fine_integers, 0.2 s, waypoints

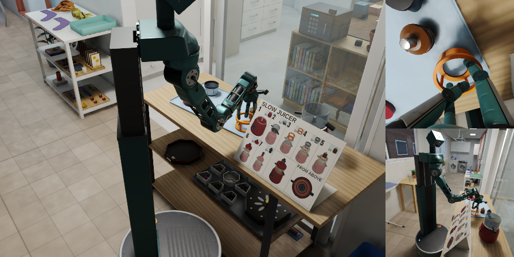R 449 313 69, 0 0 -100, -43 -90 0, 63, tips 0 35 135, 36 21 163, -37 22 163. Base. Camera -55 -1209 1060, 12 82 -56, 99 -15 0
44880,31307,6894,30605,-6971,43,6301,0,3489,13520,3595,2076,16333,-3725,2151,16291,0,0,0

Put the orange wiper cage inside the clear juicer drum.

44842,31305,6926,30604,-6970,57,9097,0,3517,13536,5385,3120,16135,-5641,3260,16100,3,0,0
